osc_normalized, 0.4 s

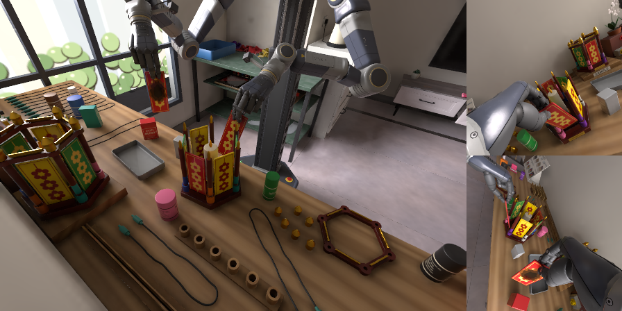R 529 -245 1052, 0 0 -100, 70 71 0, 0, tips 15 39 123, 24 50 125, 6 51 125, -10 43 56, -22 42 51. L 507 46 975, 40 -18 -90, -91 2 -41, 0, tips 15 -40 123, 23 -52 124, 6 -51 125, -10 -43 56, -22 -42 51. Base. Camera 1035 294 1307, -69 -34 -64, -47 88 4

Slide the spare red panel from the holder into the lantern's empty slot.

[0.000, 0.000, 0.000, 0.000, 0.000, 0.000, 1.00, -0.001, -0.001, 0.006, -0.001, -0.006, -0.006, 0.001, 0.002, 0.012, 0.000, 0.000, 0.000, 0.000, 0.000, 0.000, 0.009, 0.001, -0.005, 0.000, 0.000, 0.000, 1.00, 0.000, 0.000, 0.000, 0.000, 0.000, 0.000, 0.000, 0.000, 0.000, 0.000, 0.000, 0.000, 0.000, 0.000, 0.000, 0.000, 0.000, 0.000]
